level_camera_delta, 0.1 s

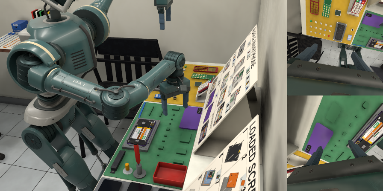R 81 678 1024, 0 100 0, -88 0 -47, 83. L 70 439 1368, 0 100 0, -29 0 -96, 110. Base. Camera 759, -3 51 86, 100 7 0

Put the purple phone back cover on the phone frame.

R526500523500530498500 L500500500500500500500 B500500500
